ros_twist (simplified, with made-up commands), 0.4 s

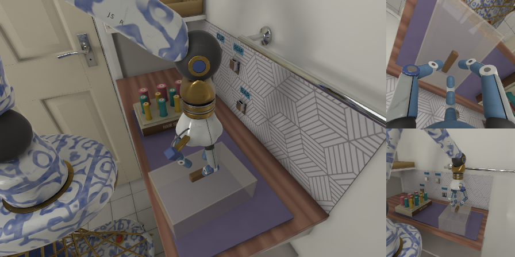R 464 -37 136, 0 0 -100, -39 92 0, 35, tips 0 -25 146, 22 13 146, -22 12 146. Base. Camera 430 -358 523, 5 75 -66, 99 -10 -3

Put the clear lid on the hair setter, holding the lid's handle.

twist: {linear: {x: 0.000, y: 0.001, z: -0.040}, angular: {x: 0.00, y: 0.00, z: 0.00}}
gripper: {position: 0.035}
thumb: {thumb_x: 0.000, thumb_y: 0.000, thumb_z: 0.000}
index: {index_x: 0.000, index_y: 0.000, index_z: 0.000}
middle: {middle_x: 0.000, middle_y: 0.000, middle_z: 0.000}
cmd_vel: {linear: {x: 0.000, y: 0.000}, angular: {z: 0.000}}
